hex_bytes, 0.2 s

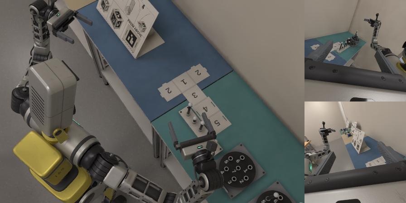R 102 986 389, -29 7 95, 96 4 29, 110. L -303 1013 787, 85 7 -51, -50 -16 -85, 110. Camera 2265, -1 91 42, 100 2 0

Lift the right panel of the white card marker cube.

77280E89C7AC7D68280007F27B482E8167F3853000
